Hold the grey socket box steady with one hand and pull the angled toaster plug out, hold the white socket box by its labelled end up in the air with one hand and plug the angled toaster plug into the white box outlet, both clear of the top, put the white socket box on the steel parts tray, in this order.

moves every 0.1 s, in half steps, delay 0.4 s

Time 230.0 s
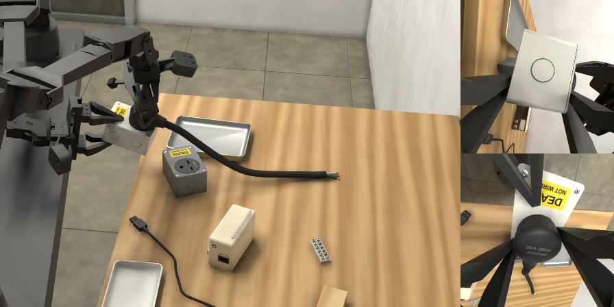C536 R467722581503598520480481596054 L455729582595517525519402492055

R412526528481482507500 L565366511486492477500
R412526524491484509500 L563368510482492475500
R412526524499486512500 L563368510478492474500
R412528524
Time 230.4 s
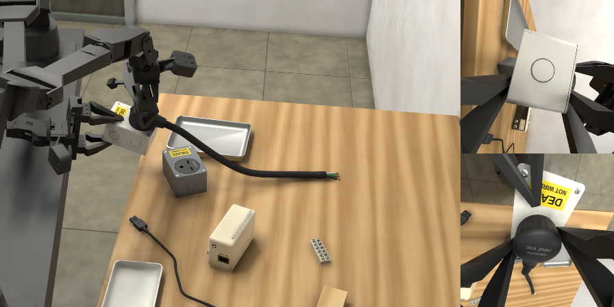C536 R466722581503598520480481596054 L455729582595517525519402492055

hold
hold
R410528528487482509500 L565368513484492475500
R408530530483482509500 L565366513486492477500
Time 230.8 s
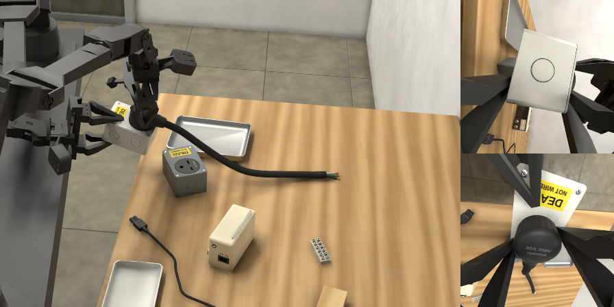C536 R466722581504599516479485597054 L455729581595517525519402491055

R408532528495484514500 L565366513478492474500
R410534524511486517500 L565368511470492472500
R408534526501484514500 L565368513478492474500
R408532530485482509500 L565366513486492477500
